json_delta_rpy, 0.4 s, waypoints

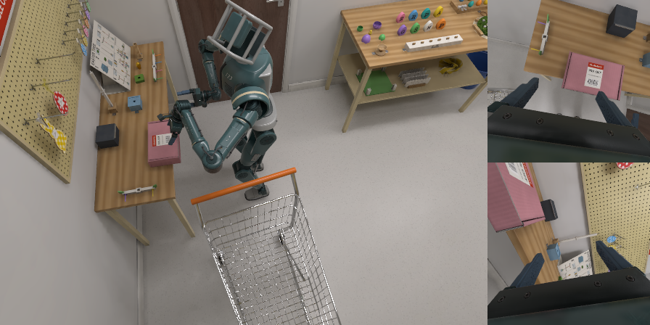R 403 -153 950, 100 0 0, 0 1 100, 100. L 457 173 1085, 49 0 -87, -2 -100 -1, 110. Base. Camera 201 1154 2412, -5 -49 -87, -98 18 -4

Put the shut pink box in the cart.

{"right": {"position": {"x": 5.2, "y": 133.0, "z": -68.1}, "rotation": {"roll": 0.1, "pitch": 0.1, "yaw": 0.1}}, "left": {"position": {"x": 0.0, "y": 0.0, "z": -0.2}}, "base": {"forward": -0.1, "left": 0.0, "turn_left": 0.0}}
